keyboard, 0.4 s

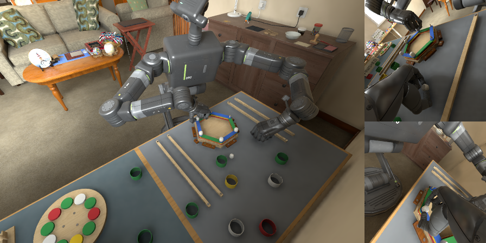R 60 600 613, 0 100 0, 78 0 63, 8, tips 17 30 106, 18 62 108, 7 44 63, -10 42 56, -22 42 51. L 348 638 523, 0 100 0, 100 0 -2, 7, tips 17 -30 107, 18 -61 108, 7 -43 74, -10 -40 66, -22 -39 59. Base. Camera 637, -2 70 71, 100 3 0

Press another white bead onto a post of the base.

R> z3 index 0 2 1 middle 0 -1 6 ring 0 -1 6 little 0 -1 2 L> x7 thumb 1 -4 -3 index 1 3 -3 middle 0 0 -3 ring 0 0 -3 little 1 0 -3
